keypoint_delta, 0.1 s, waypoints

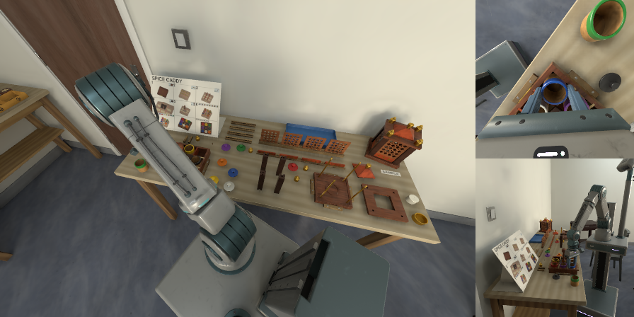R -349 687 501, 0 100 0, -53 0 85, 50. Base. Head -55 52. Camera 743, 0 79 62, 100 0 0

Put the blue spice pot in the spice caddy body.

R501500500505500489491500511 B500500501 E503500
